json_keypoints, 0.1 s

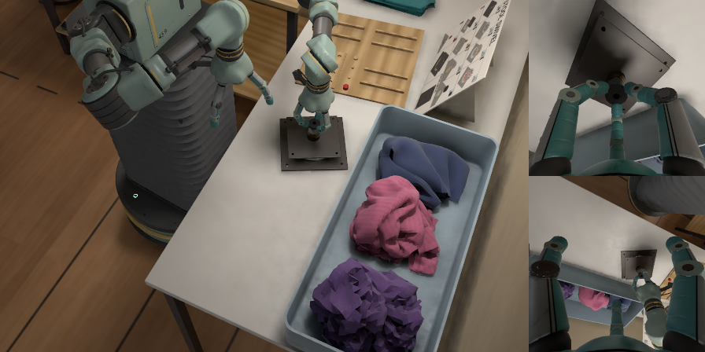R 444 -183 1117, 0 0 -100, 0 100 0, 142, tips 0 -82 147, 71 41 147, -71 41 147. L 555 25 882, 0 0 -100, -10 100 0, 27, tips 0 20 146, 18 -11 146, -19 -11 146. Base. Camera 987 -871 2110, -31 46 -83, 84 54 -2
{"right": {"points": [443.8, -183.0, 1236.6, 443.5, -263.8, 1116.5, 443.5, -101.7, 1116.7], "thumb": [0.0, -81.8, 146.7], "index": [70.7, 40.8, 146.7], "middle": [-70.7, 40.8, 146.7]}, "left": {"points": [555.2, 24.6, 1001.8, 552.8, 47.8, 881.8, 557.4, 1.5, 881.8], "thumb": [0.0, 20.4, 145.9], "index": [18.5, -10.9, 145.9], "middle": [-19.0, -11.0, 145.7]}, "base": [0.0, 0.0, 0.000]}

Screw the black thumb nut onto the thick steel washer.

{"right": {"points": [443.7, -183.0, 1236.6, 443.5, -263.9, 1116.5, 443.5, -101.8, 1116.6]}, "left": {"points": [555.0, 24.8, 995.9, 553.3, 40.6, 875.9, 556.4, 9.0, 875.9], "thumb": [0.0, 7.8, 140.2], "index": [3.0, -3.2, 138.1], "middle": [-3.8, -2.3, 137.6]}, "base": [0.0, -0.1, 0.000]}
